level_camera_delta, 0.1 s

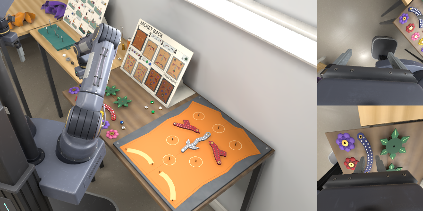R -353 1049 1300, 1 100 0, 80 0 61, 32. L -668 827 1230, 0 100 0, 96 0 -29, 110. Base. Camera 1086, 0 68 74, 100 0 0

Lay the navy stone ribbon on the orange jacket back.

R502500499 L500500500500500500500 B500500500
